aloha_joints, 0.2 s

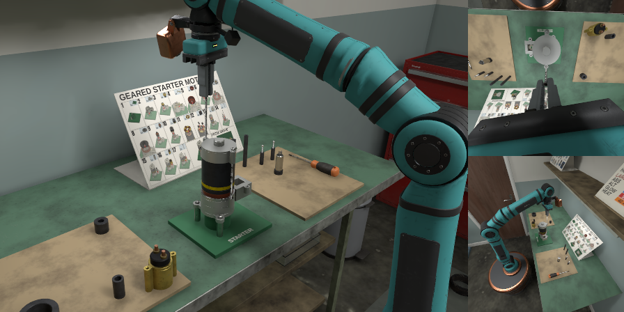R joints 0 0 72 0 108 -4, 620 4 359, -1 0 -100, -8 100 0, 8. Base. Camera 8 739 654, 52 -73 -44, -80 -59 4
[-0.009, 0.009, 1.251, -0.003, 1.892, -0.076, 0.07, 0.000, 0.000, 0.000]

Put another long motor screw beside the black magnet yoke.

[-0.007, -0.011, 1.329, -0.001, 1.832, -0.077, 0.00, 0.000, 0.000, 0.000]
